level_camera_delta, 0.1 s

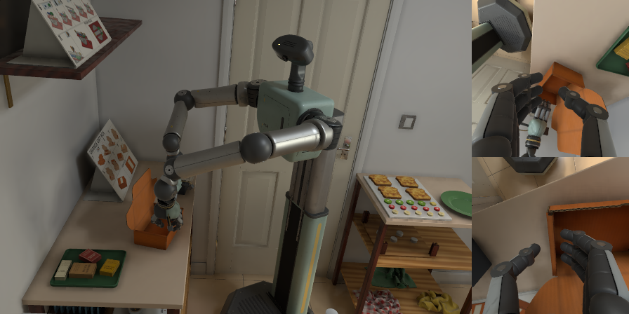R -209 1036 1583, -6 100 4, -20 3 -98, 33, tips 0 -26 145, 23 25 147, 0 24 147, -23 25 147. L -182 929 1277, -2 91 42, -98 7 -20, 25, tips 0 23 145, 23 -21 146, 0 -20 146, -23 -21 147. Base. Camera 1972, 4 44 90, 100 -8 0

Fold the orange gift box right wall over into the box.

R496481515502500495501t500499500i500500500m500500500r500500500 L500500500500500500501t500501499i500500500m500500500r500500500 B500500500
